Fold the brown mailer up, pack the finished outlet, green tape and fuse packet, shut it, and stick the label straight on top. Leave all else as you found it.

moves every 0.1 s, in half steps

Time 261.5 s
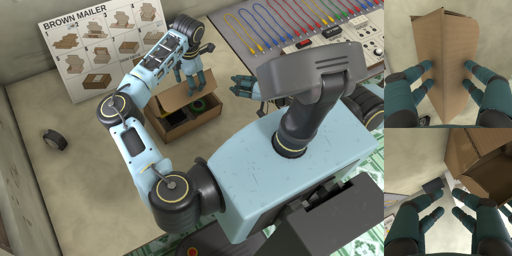C559 R544746441423535554436446445013t518485631i519514631m481515631r481485631e654697391 L503728425504600495554494416052t519534631i519466631m481466631r481534631e462683362

R469496551411534531500i500502500
R457496545413542525500m500501500 Lt500499500
R448498540414548519500i500501500
R441498534414552515500
R437498533414552515500 Lt499499500r500499500
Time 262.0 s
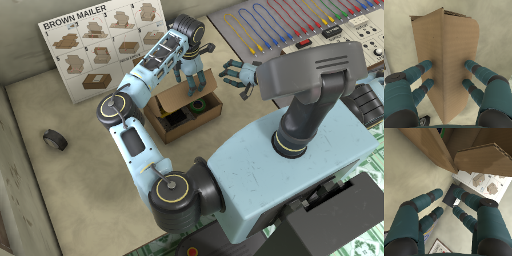C559 R536746451431554549443418509016t518484631i519516631m481516631r481484631e645699402 L503728425504600495554494416052t519534631i519466631m481466631r481534631e462683362

R437498533414552515500
R437498533414550515500
R437498535414552515500
R437498535414552515500
R437498535414552515500
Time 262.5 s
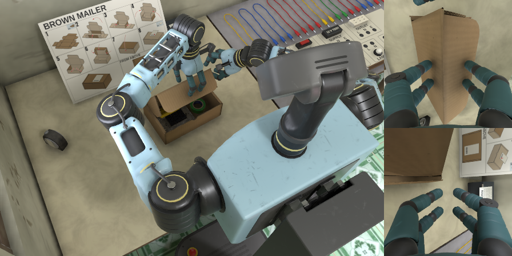C559 R523747459440573533468441574016t518484631i519516631m481516631r481484631e626708411 L503728425504600495554494416052t518534631i519466631m481466631r481534631e462683362

R439498535416552514500
R439498533416554514500 Lt500498499
R440502530419556510500
R442510511424562503500
R444516491429568492500
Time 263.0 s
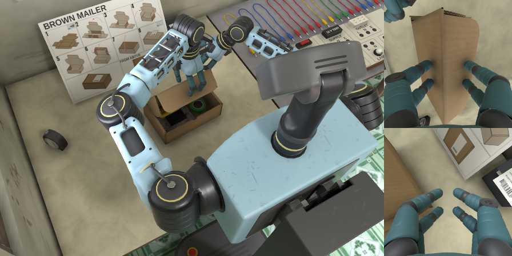C559 R510748465442581508507495600016t518484631i519516631m481516631r481484631e604710416 L503728425504600495554494416051t518534630i519466631m481466631r481534631e462683362

R446522477432572483500e412486508
R448524471435574480500 Lt501499500r500498500
R448526471435572480500
R453524471439570481500
R460520468449558482500 Lt500499501
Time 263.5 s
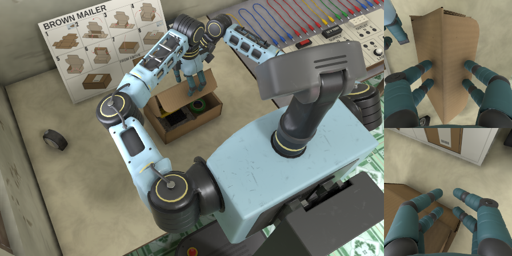C559 R499753460453588492556536574016t518484631i519516631m481516631r481484631e585707416 L503728424504600495554494416051t519534630i519466631m481466631r481534631e462683362

R468516467461546486500
R482512465478528491500 Lr500499501
R492508466489514496500
R498504474
Lt499499500
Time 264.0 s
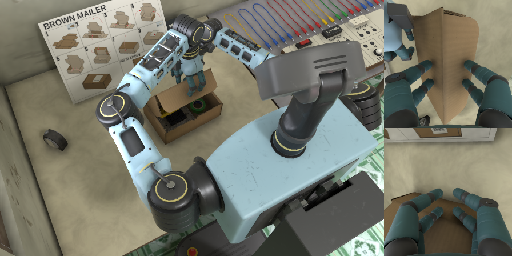C559 R495756453457589486573544553016t518484631i519516631m481516631r481484631e580708414 L503728424504600495554494416051t519534631i519466631m481466631r481534632e462683362

Lr500499500
hold
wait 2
Lt500500499r500499499
R502500501
hold
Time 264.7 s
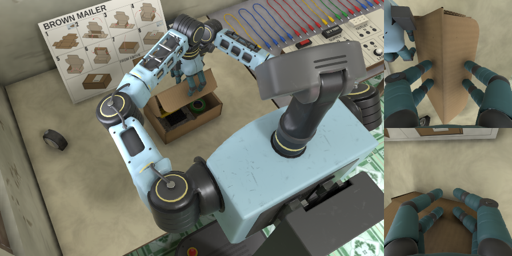C559 R495756453457589486572544553016t518484631i519516631m481516631r481484631e580708414 L503728425504600495554494416051t518534631i519466631m481466631r481534631e462683362

hold
Lt500500501r500499500
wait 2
L499504496506500506500t501499500
L500508492513500511500i500504500m500504500
L504512489519500512500t500494499i500509499m500509499r500490499e481500488
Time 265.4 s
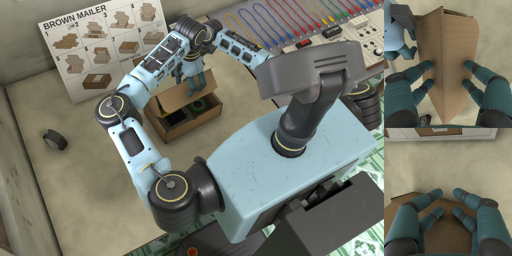C559 R496756453457589486572544553016t518484631i519516631m481516631r481484631e580708414 L503729424500600499554499416049t519534631i519468631m481468631r481534631e461683362

L504514487521500513500
L504518487523500513500t500493499i500508499m500508499r500490499
L504524489523500513500
L504526487523500513500t500496500m500507499r500493499
L506526487521500513500m500505499
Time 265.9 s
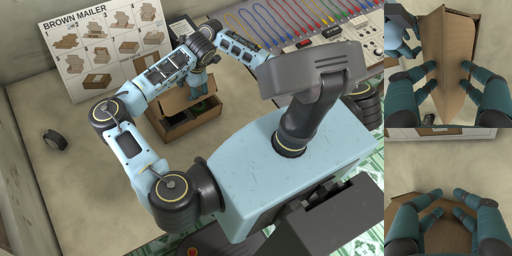C559 R496756453457589486572544553016t518484631i519516631m481516631r481484631e580708414 L504733422490598516553518418039t519529631i519474630m481474630r481529631e457684359

L507526485521500515500i500503500
L507526485521500515500m500502500
L507528485521500513500
L507528485521500513500t500498499i500501500m500501500r500495499
L507528483521500513500t499500500i500499500m500499500r500498500
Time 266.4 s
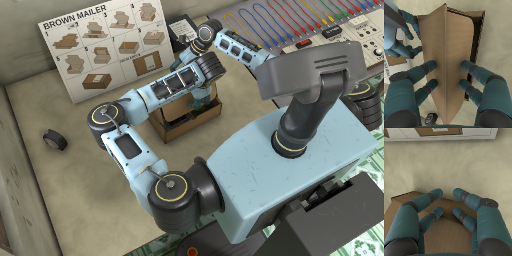C559 R496756453457589486572544553016t518484631i519516631m481516631r481484631e580707414 L506737420481593530551536422038t519529630i519474630m481474630r481528630e456686357

L507528483521500513500t500501500i500498500m500498500r500499500
L507528485521500513500t500501500i500497500m500498500r501500500
L506528487523500513500t500502500m500498500r500501500
L506528487523500513500t500501500
L508530488522500515500t500498500i500503500m500503500r500496500e510512503
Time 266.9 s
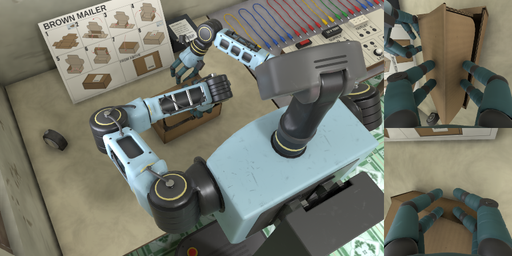C559 R496756453457589486572544553016t518484631i519516631m481516631r481484631e580707414 L507743417472585544546552428043t519531631i519471630m481471630r481530630e456689357

Rm500500501 L505528489521500515500t500496500i500506500m500506500r500494500e511508505
L505526491519500512500
L504518493i500505499r501494499
L501510496507500504500
L501504498
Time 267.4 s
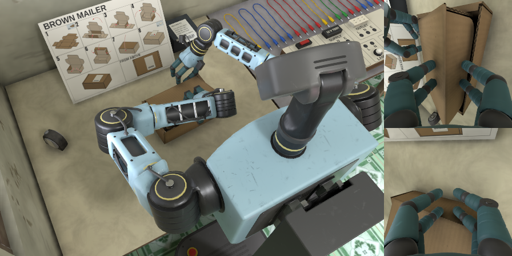C559 R495756453457589485572544553016t518484631i519516631m481517632r481484631e580708414 L508747416466578552542563434040t519529631i519473630m481473631r481528631e458691357

Lt500499500i500502500m500502500r501497500
Rm500499499 Lt499500500i500501500m500501500r501499500
Lt500501500i500499500m501500500r501500500
L501500498497500497500i500501500
L499498496490500493500t500499500i500501500
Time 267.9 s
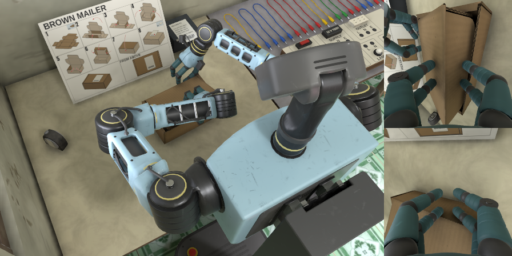C559 R496756453457589486572544553016t518484631i519516631m481516631r481484631e580708414 L508747416466579552543562434043t518530631i519471631m481471631r481530631e458691357

L499496496485502489500t500501500i500499500m500498500r500501500
L499494496481502488500t500503500i500497500m500497500r500503500
R504492501506496500500 L500498494481502488500
R511484505517486499500 L503502490483502488500t500501500
R521470515534474500500t500496500i500504500m500505500r500496500 L506510487484500491500t500505500i500493500m500493500r500506500
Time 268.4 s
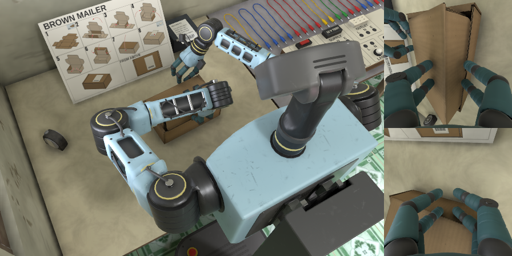C559 R496755454458590488570541559016t518484631i519516631m481516631r481484631e581708415 L509747415474587542546549426050t518533631i519467631m481467631r481532631e456691356

R528456524548462500500 L509518484488500492500i500493500m500493500
R534448532558452501500m500504500 L510530482491500495500i500493500m500494500
R537444537565446499500 L510544482493500496500m500496500
R534450546567442494500 L507552485495500496500t500501500
R528458557569442488500 L505552489e506518495
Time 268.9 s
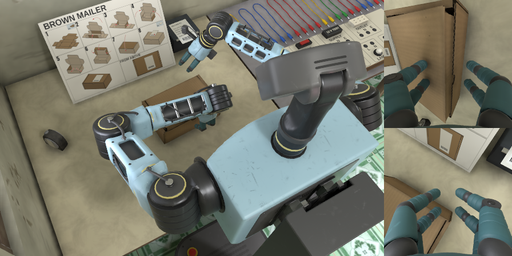C559 R503745463458590513542506590023t518480631i519520631m481520631r481480631e592707418 L510754412477590536548543424063t518538631i519459631m481459631r481537631e457694355

R521468565571444482500t500496500i500504500m500504500r500496500 L502540492i500501500m500501500
R517476572572444478500 L502524494i500502500
R514484576571446474500e514470517 Li500503501m500503501
R515492574570446471500
R513502571569448467500 Li500504501m500504501
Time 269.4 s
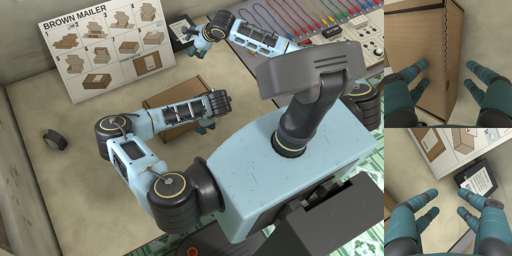C559 R507741479462582542501455589031t518476631i519524631m481524631r481476631e596701421 L511758411477590537548543424064t518538631i519458631m481458631r481537631e457695355

R511516564566452464500 Li500505500m500505500
R509524557559458464500 Li500506500m500506500
R507526544549464469500 Li500507500m500507500
R505518531534474477500 Lm500507500
R503510516519486487500 Li500507500m500508500
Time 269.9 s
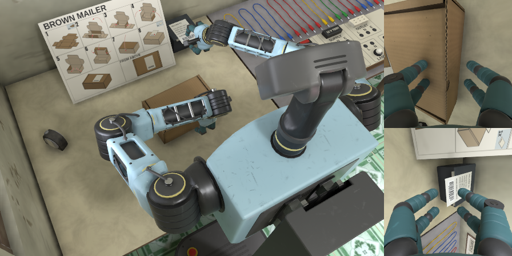C559 R508745490465572560466430563031t518476631i519524631m481524631r481476631e596700422 L511758411477590537548543424062t518538631i519459631m481459631r481537631e457695355

Li500508500m500508500
R501500498503500499500 Lm500509500
Li500509500
Lm500509500
R500500500 L499500496496500499500t500498500i500508500r500499500
R498510512 L497484495495500496500t500495500m500508500r500493500
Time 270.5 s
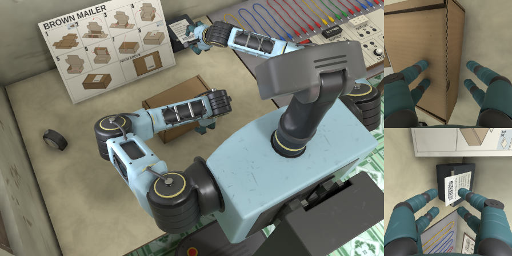C559 R508745491465571561465429562031t518476631i519524631m481524631r481476631e596700422 L511758411477590537548543424061t518538631i519460631m481460631r481537631e457695355

R494524525 L494466494491500495500t500490499i500515498m500515498r500485498
R490532532 L490450493488500492500t500485498i500522496m500522496r500477496
R488534532t500505500i500495500m500495500r500505500 L487440494488500492500t500482496i500525493m500525493r500474493
R488530526 L478444495488500492500t500503501i500496501m500496501r500507501
R490524520t501500500i500499500m500499500r500501500 L470454495487500494500t500504502i500494503m500494503r500509503
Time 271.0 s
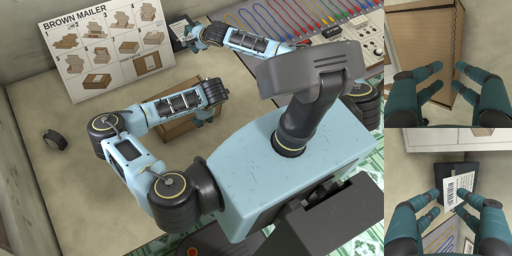C559 R507752497465571561465430562025t518480631i519521631m481521631r481479631e589700421 L509749410482594530550535421021t518521629i519484627m481484627r481514627e454692354

R491520516t500504499i500493498m500493498r500507498 L461464496489500495500i500491504m500491504r500511504
R491516514t500505500i500495500m500496500r500504500 L453476498489500495500
R495510509t500504500 L446484500489500495500
Rt500503501i500498501m500497501r500502501 L439492500490500493500t500496500i500504500m500505500r500496500e467484473
Rt500504499i500494498m500493498r500507498 L435496501490500493500m500505500
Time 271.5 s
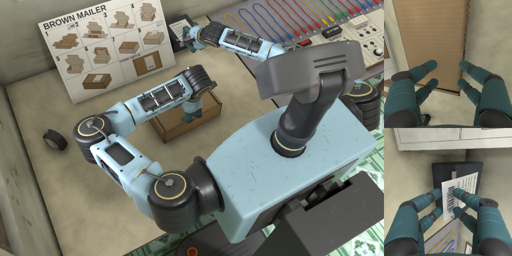C559 R505755500465571561465429562015t518484631i519515631m481516631r481484631e584700420 L499744410486597522551526418033t518525631i519475631m481475631r481525631e447689349

Rt500504500i500496500m500496500r500504500 L433498500489500495500t500496500i500504500r500496500
Rt500505500i500496500m500496500r500504500 L433498500489500495500t500497499i500507498m500507498r500494498
Rr500502501 L433498500489500495500t500496500i500505500m500505500r500496500
Rt500504501i500497501m500497501r500503501 L433500500489500495500i500505500m500504500r500496500
Rt500505500i500501500m500496500r500504500 L433500500491500495500t500497501
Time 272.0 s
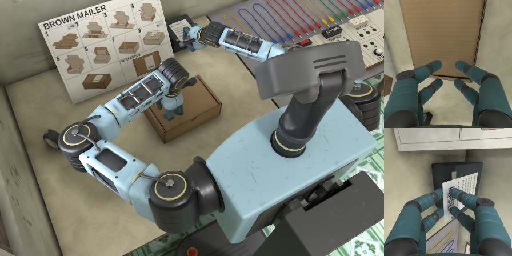C559 R505755500465571561465429562005t518490632i519511631m481511631r481489631e584700420 L485743410491599515552517416019t518519631i519483631m481483631r481518630e441686343

Rt500506499i500501500m500501500r500505500 L433500500491500495500t500499500i500502500m500502500
Rt500501499r500505500 L432500502491498495500t500494498i500510497m500510497r500491497
Rt500502499i500497499m500497499r500501499 L432500502490500493500t500495500i500504500m500505500r500496500
Rt500507497i500488495m500486495r500508496 L432500502490500493500t500497501i500503501r500497501
R502490494504500501500t500513494i500480491m500478490r500517491 L433500500489500495500t500498501i500502501m500502501r500499501
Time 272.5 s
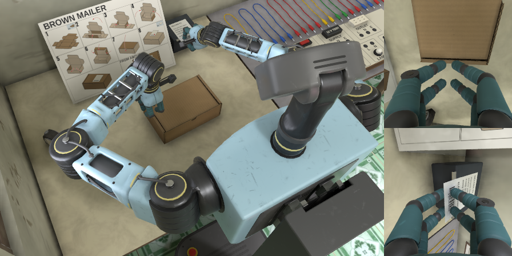C559 R505755500465571561465429561002t518492631i519511631m481511631r481493631e584700420 L471744411496600508553509416008t518513631i519489630m481489630r481512630e438685338

R505482491509500505500t500517492i500477488m500475487r500521488 L433500500491500495500t500496501i500503501m500503501r500497501
R509472486512500508500m500476487 L433498500491500495500t500495500i500505500m500504500r500496500
R511462478514500509500t500513493 L437496499491500495500t500495500i500505500m500504500r500496500e496488499
R515450471518500510500m500477487 L458496495t500494500i500504500m500504500r500496500
R518442470523500513500t500511494r500517490e558506501 Lr500496500
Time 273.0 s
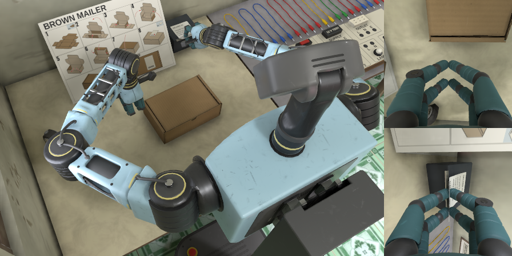C559 R506748498462563567468423555000t518497629i519508630m481507630r481496629e592702421 L457744411500600501553500415000t518507632i519494631m481494631r481508631e436684336

R521430460530500518500 Lt500498499i500502499r500499500
R522422444534500519500 Lt500495498i500508497m500506498r500494498
R513434412527498515500 Lm500507497
R499456382518498510500 L501498498
R486478364e524528478
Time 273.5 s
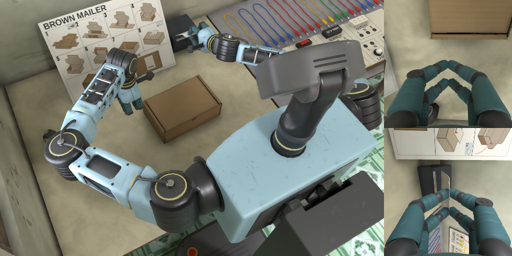C559 R509735484455546577477411539000t518497629i519508630m481507630r481496629e606705418 L456744411500600500553500415000t518506632i519494632m481495631r481507631e437683336

R480492356503498503500e508530480
R476498354e496530478 Lm500505498
R477500352500498500500e486534477 Lt500496498i500506497r500495498
R477500352500498500500e479536474
R478500351500498500500e471538472
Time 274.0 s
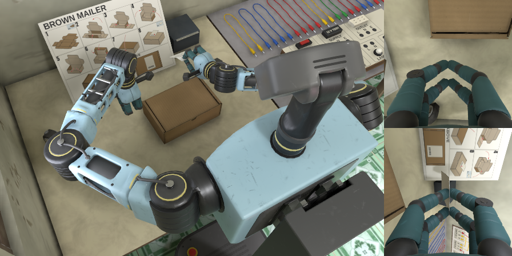C559 R504734454454544577477410538000t518497629i519508630m481507630r481496629e606712414 L456744411500600500553500415000t518506632i519494632m481495631r481507631e437683336

R479500353500498500500e463538470 Lt500497498
R480500357e458538466
R481500373500498500500e456534467
R483500392 Lr500496498
R489500427
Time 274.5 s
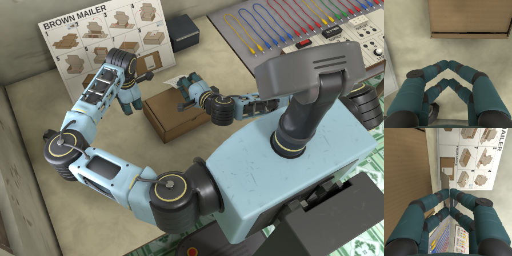C559 R500734426452544576477410537000t518497629i519508630m481507630r481496629e599719407 L456744411500600500553500415000t518506631i519494631m481495631r481507631e437683336

Li500505498m500504498
hold
Rt500510495i500479488 Lt500497499
hold
hold
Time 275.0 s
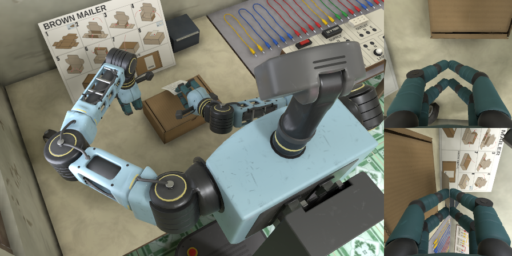C559 R499734422452544576477410537000t518497630i519508630m481507630r481496629e597721406 L456744411500600500553500415000t518507631i519494631m481495631r481507631e437683336

Li500504498
Lt500498498
L504498499
hold
Li500504498
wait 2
R505512497 L529498515r500497498
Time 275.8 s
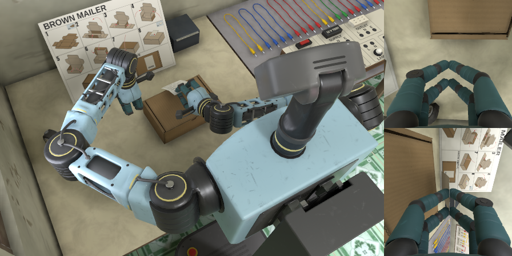C559 R499734422452544576477410537000t518497630i519508630m481507630r481496629e597721406 L456744411500600500553500415000t518507630i519494631m481495631r481507631e437683337

R509526497 L559496533
R513536492 L585494550i500503498
R517538486 L599494558m500503498
R517538480m500477486 L604494562
R515536478 L604496562e574494580
